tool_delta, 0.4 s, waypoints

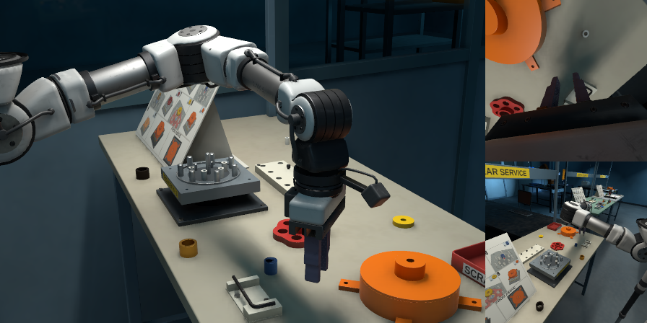R 94 420 737, -1 100 0, -42 0 -91, 26. Base. Camera 490, -1 33 94, 100 3 0

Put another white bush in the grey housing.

R561546514500501507500 B500500500
